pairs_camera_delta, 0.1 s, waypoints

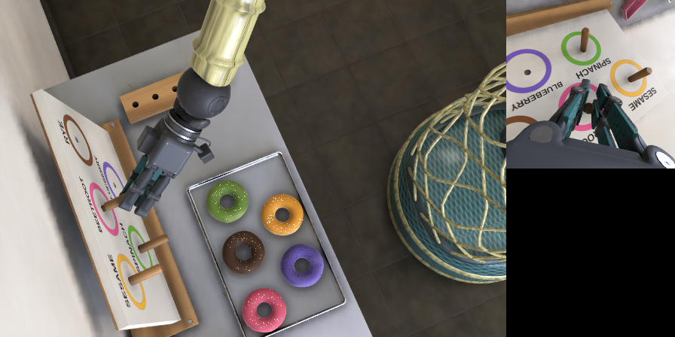R -201 54 1214, -53 77 35, 17 50 -85, 14. Camera 1428, 0 -25 -97

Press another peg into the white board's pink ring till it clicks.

position x=-12 y=+6 z=+0 rotation rx=-0.1 ry=+0.4 rz=+0.0 grip=-14
